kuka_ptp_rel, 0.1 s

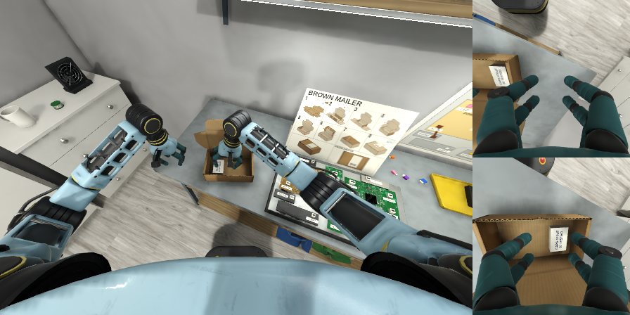R joints 42 3 -51 79 42 -95 -38, 473 44 113, 0 21 -98, 0 98 21, 57, tips 19 -37 131, 19 36 131, -19 36 131, -19 -37 131. L joints 30 43 -33 109 50 -104 -52, 462 245 154, 9 0 -100, 0 100 0, 37, tips 18 27 131, 19 -27 131, -19 -27 131, -19 27 131. Torso joints 761. Base. Head 0 56. Camera 125 2 668, 55 0 -83, 0 -100 0

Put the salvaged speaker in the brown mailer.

R: PTP_REL {A1 -0.09, A2 0.16, A3 0.05, A4 0.26, A5 0.03, A6 -0.04, A7 0.02}
R: GRIP(57.4)
L: PTP_REL {A1 0.04, A2 -0.06, A3 -0.06, A4 0.12, A5 -0.06, A6 -0.11, A7 0.14}
SET_base({forward -11.0, left -17.0, turn_left 0.77})
